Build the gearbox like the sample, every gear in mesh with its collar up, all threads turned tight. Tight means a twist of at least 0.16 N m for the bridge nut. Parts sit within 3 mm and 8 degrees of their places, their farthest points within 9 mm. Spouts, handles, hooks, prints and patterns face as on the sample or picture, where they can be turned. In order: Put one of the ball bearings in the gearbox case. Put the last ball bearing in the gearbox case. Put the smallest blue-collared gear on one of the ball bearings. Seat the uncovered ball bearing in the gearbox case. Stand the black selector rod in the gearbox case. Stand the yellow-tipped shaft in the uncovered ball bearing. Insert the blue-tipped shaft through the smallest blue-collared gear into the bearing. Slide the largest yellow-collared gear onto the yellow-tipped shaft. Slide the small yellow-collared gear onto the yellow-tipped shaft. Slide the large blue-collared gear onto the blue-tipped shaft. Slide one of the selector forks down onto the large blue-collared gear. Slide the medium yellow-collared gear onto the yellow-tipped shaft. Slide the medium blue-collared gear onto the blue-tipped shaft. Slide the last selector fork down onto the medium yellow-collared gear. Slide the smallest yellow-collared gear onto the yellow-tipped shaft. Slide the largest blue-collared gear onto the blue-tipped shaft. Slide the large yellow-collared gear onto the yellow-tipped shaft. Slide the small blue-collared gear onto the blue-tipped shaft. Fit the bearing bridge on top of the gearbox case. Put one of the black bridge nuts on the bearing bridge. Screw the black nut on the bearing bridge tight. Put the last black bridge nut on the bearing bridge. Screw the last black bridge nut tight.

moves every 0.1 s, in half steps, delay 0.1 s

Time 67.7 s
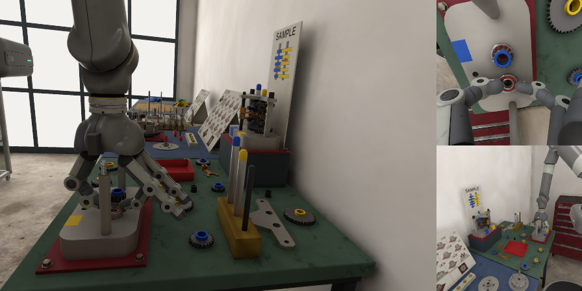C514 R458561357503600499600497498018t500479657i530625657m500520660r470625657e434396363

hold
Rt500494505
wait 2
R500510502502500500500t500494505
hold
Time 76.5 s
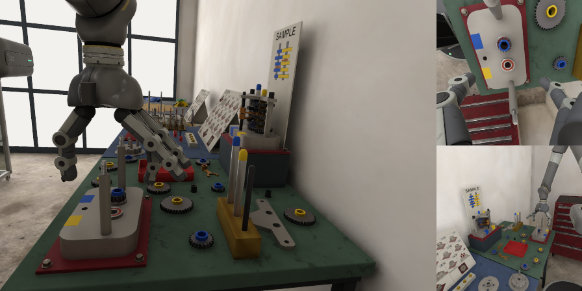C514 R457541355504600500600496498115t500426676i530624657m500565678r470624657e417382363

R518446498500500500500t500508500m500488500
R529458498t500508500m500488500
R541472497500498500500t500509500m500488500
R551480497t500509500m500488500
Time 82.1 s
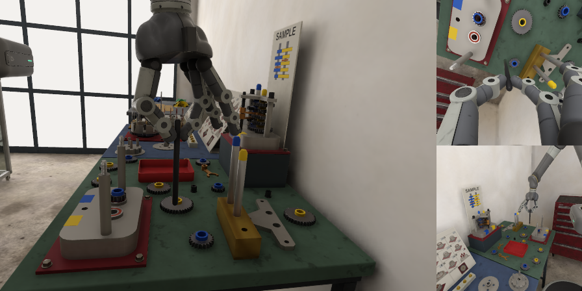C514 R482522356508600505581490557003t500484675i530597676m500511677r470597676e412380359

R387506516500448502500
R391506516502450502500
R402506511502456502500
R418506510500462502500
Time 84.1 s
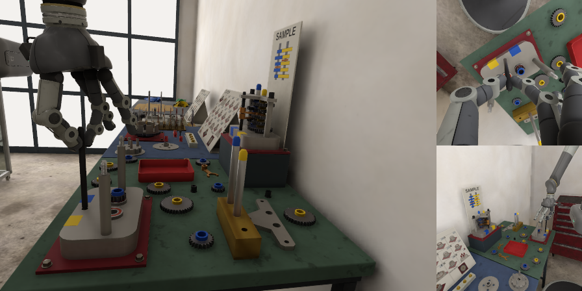C514 R443529360503600509538490592003t500484675i530597676m500511677r470597676e394373358

R500508500
hold
R500500500
hold
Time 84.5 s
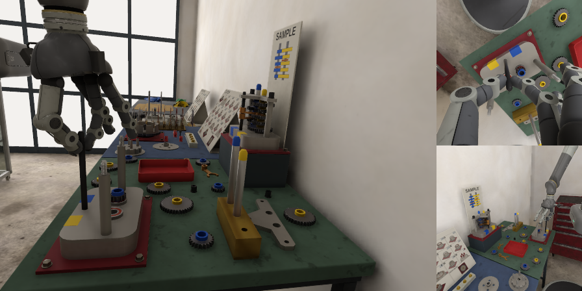C514 R443531360503600508537491592003t500484675i530597676m500511677r470597676e396374357

hold
R500510500
R498520500
R498524500
R498524500
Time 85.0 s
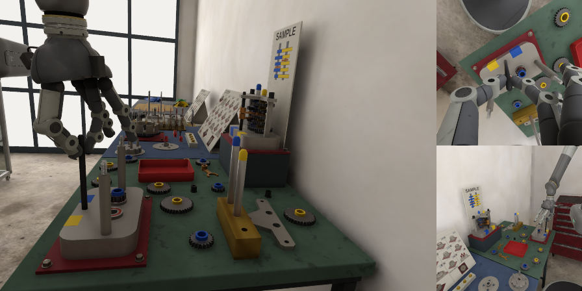C514 R443533360503600508537491592003t500484675i530597676m500511677r470597676e398375356

R500522500
R500516500
R500508500
hold
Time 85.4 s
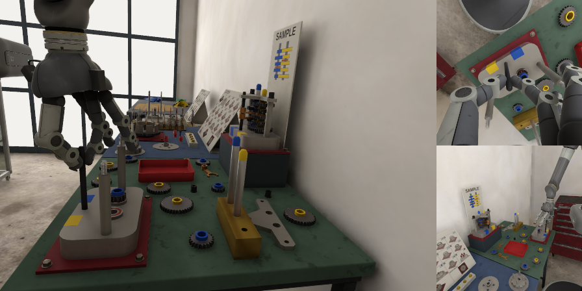C514 R443538360503600508537491592003t500484675i530597676m500511677r470597676e403378354

hold
hold
Rt500511496m500483493
R500500500t500499500m500499500
R500498500t500498500m500501500
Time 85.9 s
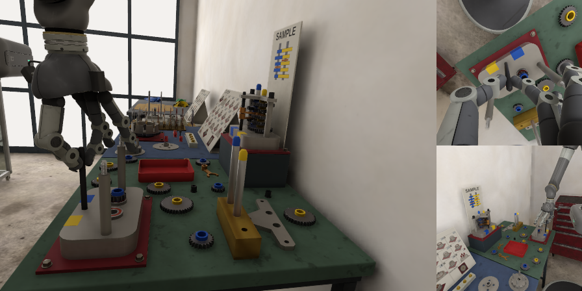C514 R442538360504600508537491592004t500484675i530597676m500511677r470597676e403378354

Rt500497500m500502500
R500498500t500497499m500503499
R500494500t500501499m500499499
R500482500t500494500i500509495m500508500r500509495
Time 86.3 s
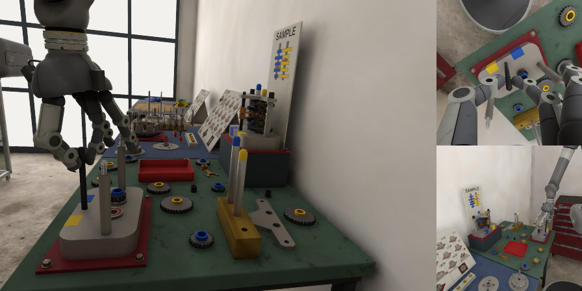C514 R443538360503600508537491592010t500480675i530597676m500514677r470597676e402377354

R504468501t500495501i500516490m500508501r500516491
R520452503i500516490m500508501r500516490e462482511
R542446503i500516489r500514490
R574458502500502500500i500513490m500502500
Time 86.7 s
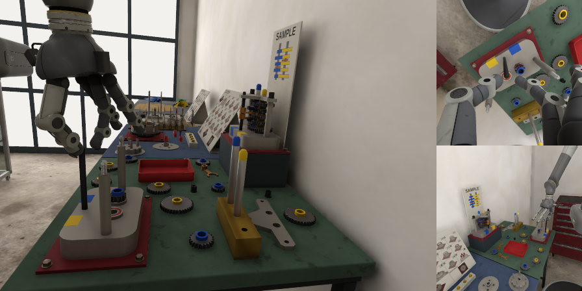C514 R446529360504600508537491592022t500476675i530612667m500521678r470612667e396374356

R604476505i500510492r500508494
R622488508i500506495m500501500r500508494
R624492506i500504497r500507494
R624492506500502500500r500505496
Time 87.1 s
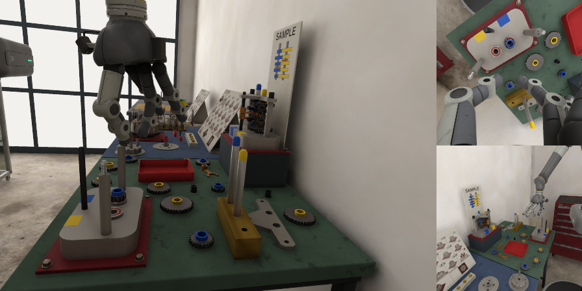C514 R469524362503600508538491592023t500476675i530623658m500523678r470618663e403377356

R622492506r500505496
R624492508r500505496
R622492508r500505496
R612494506r500504496
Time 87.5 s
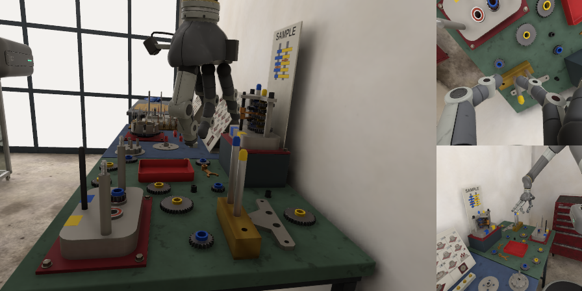C514 R497522363503600508539492592023t500476675i530625657m500523678r470621660e419387353

R596498504498502498500
R564506502r500503497
R534510502r500505496
R510508499
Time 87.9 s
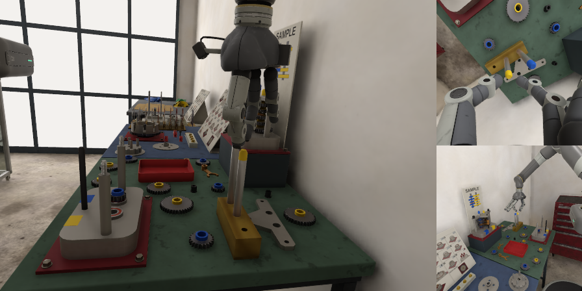C514 R515523364502600508540492591023t500476675i530625657m500523678r470621660e431397354

Rr500503497
R498500500
hold
R500502500
R500510500
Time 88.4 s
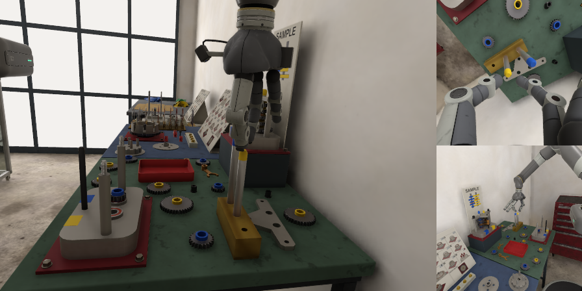C514 R516523364503600507540492591023t500476675i530625657m500523678r470625657e432398354

R498520502
R498532502
R500538502
R500534500
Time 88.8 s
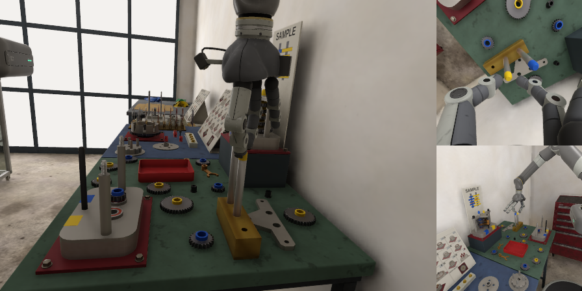C514 R515528364503600507540492591023t500476675i530625657m500523678r470625656e434400354

R500526500t500503500m500496500
R498516500t500504500m500495500
R500510500
Rt500504500m500495500
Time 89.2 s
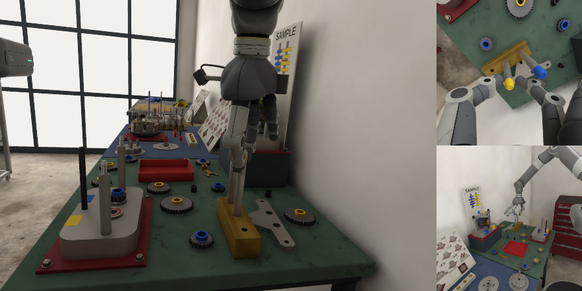C514 R515534364503600507540492592019t500477675i530625657m500520678r470625657e436403353

Rt500504500m500495500
Rt500504500m500495500
Rt500503499m500494498r500499501
Rt500511495i500496503m500481491r500494505
Rt500519491i500493506m500469484r500493506
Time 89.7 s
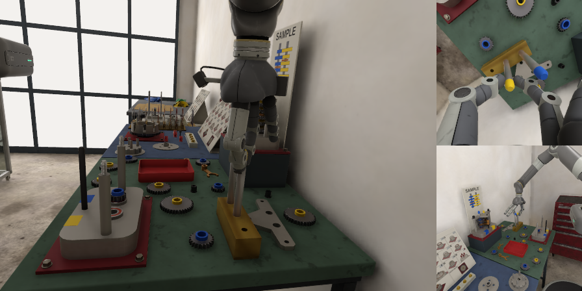C514 R515534364504600507540492592012t500481676i530625657m500516679r470625657e437403353

Rt500522489i500492507m500467481r500493506
Rt500522490i500492506m500467482r500492506
Ri500492506m500467482r500492506
Ri500492506r500492506
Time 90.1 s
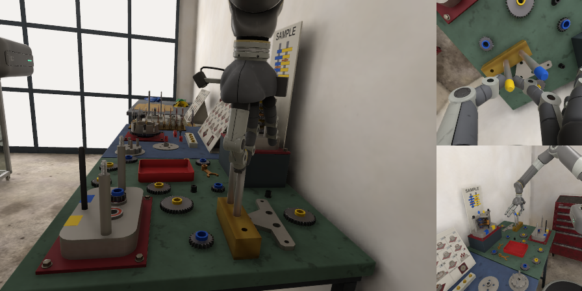C514 R515535364503600507540492591009t500482675i530617664m500514677r470617663e437403353

Ri500492505r500492505
Ri500492505r500492505
Ri500495503r500492505
Ri500494503r500492505
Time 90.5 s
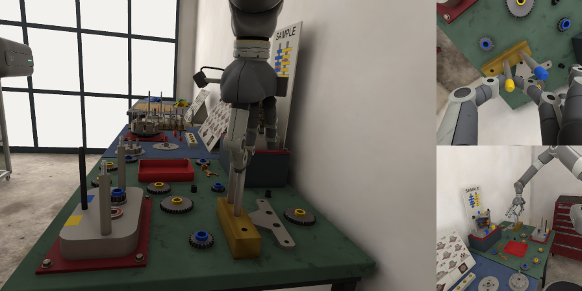C514 R515535364503600507540492591009t500482675i530607671m500514677r470607670e437403353

hold
hold
R500482500i500495502
R500466500
